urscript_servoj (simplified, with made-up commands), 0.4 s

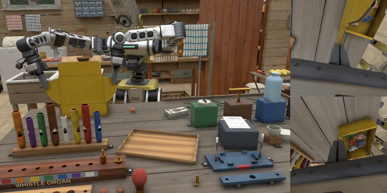R joints 107 33 -120 45 -48 89 -98, 573 -286 173, -7 30 -95, -97 -26 -1, 3. L joints 110 21 -102 90 -72 75 -1, 469 21 185, 8 -16 -98, -92 -39 -1, 2. Torso joints 378. Base. Camera 1571 429 469, -93 -21 -30, -22 98 -2
right: servoj([1.8739, 0.5737, -2.0878, 0.7849, -0.8328, 1.5505, -1.7160])
right: rq_move(249)
left: servoj([1.9219, 0.3646, -1.7801, 1.5671, -1.2487, 1.3177, -0.0155])
left: rq_move(250)
set_torso([0.378])
set_base([0.000, 0.000, 0.0000])

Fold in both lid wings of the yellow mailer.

right: servoj([2.0042, 0.7175, -2.1881, 1.0963, -0.8295, 1.3613, -1.3446])
right: rq_move(245)
left: servoj([1.9877, 0.3416, -1.8361, 1.6361, -1.2504, 1.2680, 0.3466])
left: rq_move(247)
set_torso([0.377])
set_base([0.000, 0.000, -0.0004])
